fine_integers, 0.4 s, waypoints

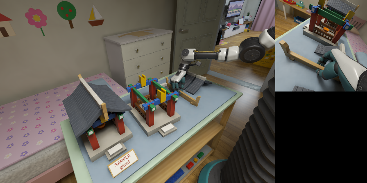R 486 -260 39, -19 17 -97, 66 75 0, 10, tips 15 31 125, 24 56 125, 7 56 126, -10 40 66, -21 39 59. Base. Camera 460 519 545, 32 -77 -55, -94 -34 -7
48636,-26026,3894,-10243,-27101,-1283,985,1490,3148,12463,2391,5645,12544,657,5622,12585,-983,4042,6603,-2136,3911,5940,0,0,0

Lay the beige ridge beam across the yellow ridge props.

48706,-26038,4355,-10245,-27101,-1283,0,1790,5748,11463,2075,4324,12049,513,4577,12002,-979,4039,6075,-2038,4016,5523,-7,4,-5
